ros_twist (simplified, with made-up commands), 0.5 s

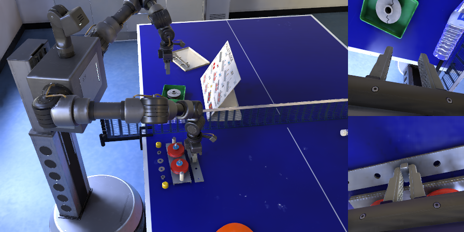R 586 -48 20, 0 0 -100, 28 -96 0, 12. L 399 380 232, 0 0 -100, 26 -96 0, 44. Camera 657 -1144 1160, -11 77 -63, 99 14 -1

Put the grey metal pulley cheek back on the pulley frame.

right_twist: {linear: {x: -0.006, y: -0.001, z: 0.065}, angular: {x: 0.00, y: 0.00, z: 0.00}}
right_gripper: {position: 0.000}
left_twist: {linear: {x: 0.000, y: 0.000, z: 0.000}, angular: {x: 0.00, y: 0.00, z: 0.00}}
left_gripper: {position: 0.044}
